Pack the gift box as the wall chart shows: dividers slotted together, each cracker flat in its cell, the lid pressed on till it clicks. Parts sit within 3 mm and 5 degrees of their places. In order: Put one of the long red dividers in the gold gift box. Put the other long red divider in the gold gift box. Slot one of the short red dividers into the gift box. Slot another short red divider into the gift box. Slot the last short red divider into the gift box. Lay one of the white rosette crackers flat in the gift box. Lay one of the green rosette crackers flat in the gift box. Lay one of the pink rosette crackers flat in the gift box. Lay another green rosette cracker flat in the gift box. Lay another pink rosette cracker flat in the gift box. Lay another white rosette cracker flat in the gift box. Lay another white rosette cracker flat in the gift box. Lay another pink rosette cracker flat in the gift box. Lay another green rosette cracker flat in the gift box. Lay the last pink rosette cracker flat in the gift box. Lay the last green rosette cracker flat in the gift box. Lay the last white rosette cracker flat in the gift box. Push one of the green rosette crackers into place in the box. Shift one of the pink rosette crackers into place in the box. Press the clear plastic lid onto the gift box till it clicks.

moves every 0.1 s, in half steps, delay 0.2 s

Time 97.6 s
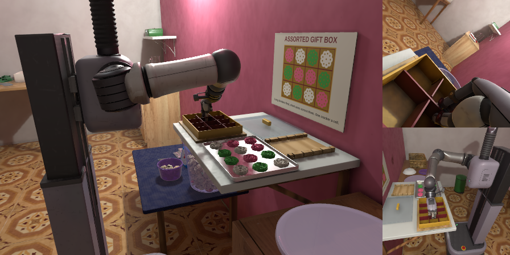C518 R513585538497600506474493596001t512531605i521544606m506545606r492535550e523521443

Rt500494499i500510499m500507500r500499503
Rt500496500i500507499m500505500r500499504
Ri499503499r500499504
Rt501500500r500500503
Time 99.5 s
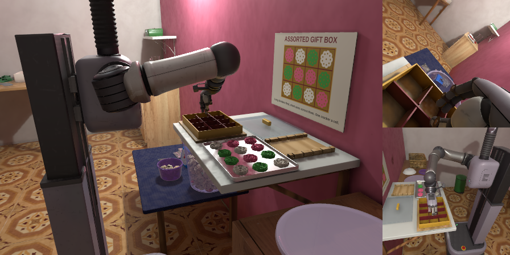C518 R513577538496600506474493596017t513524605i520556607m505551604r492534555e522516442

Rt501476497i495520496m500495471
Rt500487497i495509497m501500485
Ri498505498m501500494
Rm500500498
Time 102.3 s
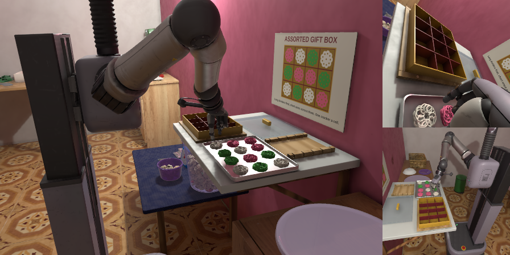C518 R520580473500600500548500588029t513510604i513568606m505536562r492534555e505494391

R494534504500474500500
R496544504500476500500
R498540504
R499530502500496500500
R497520501
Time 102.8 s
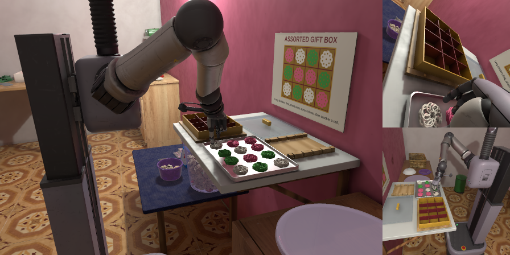C518 R519585474500600500537500593029t513510604i513568606m505536562r492534555e508497392

hold
hold
hold
Rt500505500i500496500
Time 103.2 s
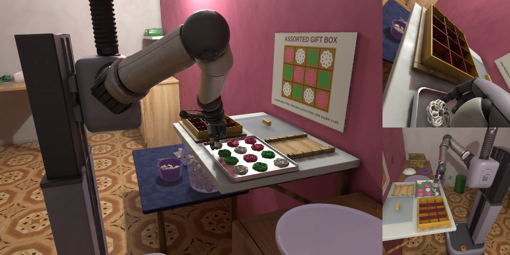C518 R519588474500600500537500593029t513510604i513568606m505536562r492534555e509500392

Ri500495500
Rt500505500
Rt500501500i500499500
Rt500504499i500496499m500500499r500500499
Rm500500498r500500498
R499496502i500495500m500500497
R499484502t500504500r500500497
R499468502m500500498
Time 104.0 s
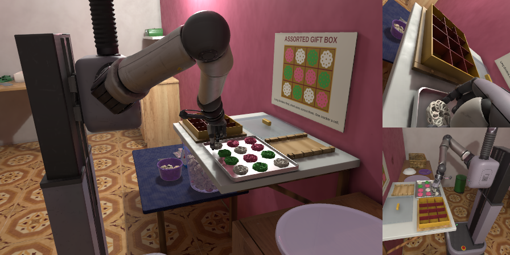C518 R519588474500600500537500593024t513514604i513565605m505537561r492534554e509500392

R497444505m500500498
R496430513500502500500
R486434547500504500500e477434547
R473452582500506500500e507462572
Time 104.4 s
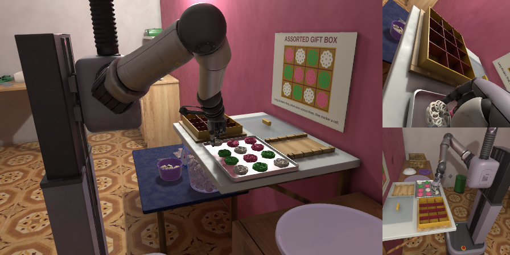C518 R519582474500600500537500593024t512514604i512564606m505537558r492534552e505492393

R464474614498506499500
R460490630500506500500
R458496635500506500500
R455498636502506501500
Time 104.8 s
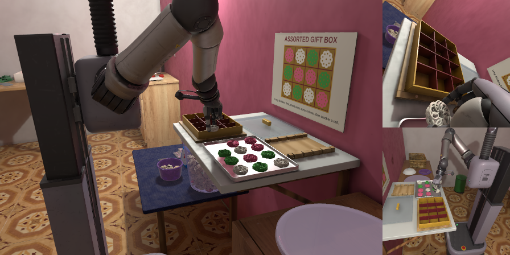C518 R516575484500600499539500592024t512514604i512564606m505537558r492534552e506487403

R454498638502506501500
R454500638503506499500
R456502634503506499500
R457502628501506498500
